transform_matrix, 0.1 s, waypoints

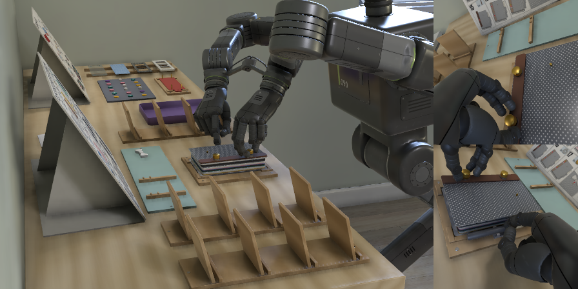R 380 -130 16, -21 24 -95, 69 72 2, 0, tips 32 78 94, 29 110 122, 5 40 64, -10 37 59, -22 38 55. L 373 34 51, 1 0 -100, -87 -49 -1, 21, tips 15 -29 124, 24 -65 125, 6 -65 125, -10 -40 66, -21 -39 59. Base. Camera 825 1295 531, -27 -90 -33, -96 29 0
right matrix: -0.689 0.693 -0.212 0.380 0.652 0.721 0.237 -0.130 0.317 0.025 -0.948 0.016; gripper: 0.000; thumb: 0.032 0.078 0.094; index: 0.029 0.110 0.122; middle: 0.005 0.040 0.064; ring: -0.010 0.037 0.059; little: -0.022 0.038 0.055
left matrix: 0.494 -0.869 0.007 0.373 -0.869 -0.494 -0.001 0.034 0.004 -0.006 -1.000 0.051; gripper: 0.021; thumb: 0.015 -0.029 0.124; index: 0.024 -0.065 0.125; middle: 0.006 -0.065 0.125; ring: -0.010 -0.040 0.066; little: -0.021 -0.039 0.059
base: 0.000 0.000 0.000

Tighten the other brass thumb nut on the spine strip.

right matrix: -0.685 0.694 -0.221 0.379 0.658 0.720 0.221 -0.131 0.313 0.006 -0.950 0.014; index: 0.026 0.104 0.124
left matrix: 0.483 -0.875 0.003 0.372 -0.875 -0.483 0.002 0.033 0.000 -0.004 -1.000 0.050; index: 0.024 -0.065 0.126; little: -0.020 -0.038 0.059
base: 0.000 0.000 -0.001
